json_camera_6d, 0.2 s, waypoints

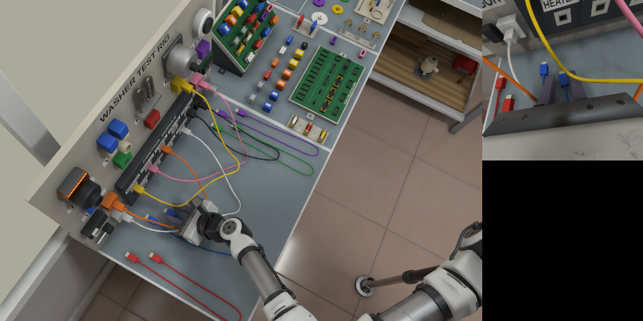R -185 143 1082, -77 -15 62, 46 -80 38, 27. Camera 1095, 9 -39 -92
{"arm": {"position": [-0.185, 0.143, 1.082], "rotation": [-0.437, -0.576, -0.691, 0.460, -0.803, 0.379], "gripper": 0.027}}

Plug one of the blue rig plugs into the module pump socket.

{"arm": {"position": [-0.190, 0.149, 1.094], "rotation": [-0.439, -0.583, -0.684, 0.462, -0.799, 0.384], "gripper": 0.027}}
